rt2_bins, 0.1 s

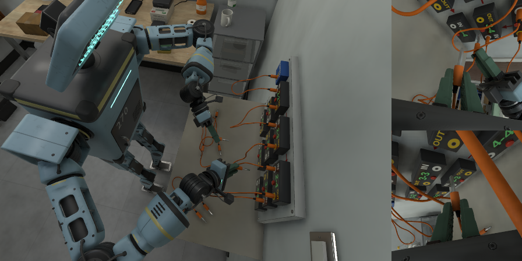R 549 -126 202, 61 61 -51, 0 -64 -77, 13. L 461 -27 220, 63 -57 -52, 5 -64 76, 13. Base. Camera 449 -366 896, -10 46 -88, 98 22 0

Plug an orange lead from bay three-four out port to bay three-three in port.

0 128 128 128 128 128 128 255 144 123 123 128 127 128 253 128 128 128
